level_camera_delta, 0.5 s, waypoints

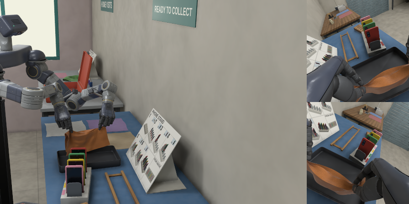R -408 659 1679, 26 96 9, 33 0 -95, 0, tips 14 40 123, 17 53 124, 7 45 63, -10 43 55, -22 42 50. L -260 658 1719, -26 96 -9, -32 0 95, 1, tips 16 -29 124, 19 -44 123, 6 -45 63, -10 -43 55, -22 -42 51. Base. Camera 820, 1 28 96, 100 -4 0

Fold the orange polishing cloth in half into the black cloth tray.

R501531498t503513495i502488495m500500500r500500500l500500500 L500532499500500500499t500483495i501512494m500500500r500499500l501500500
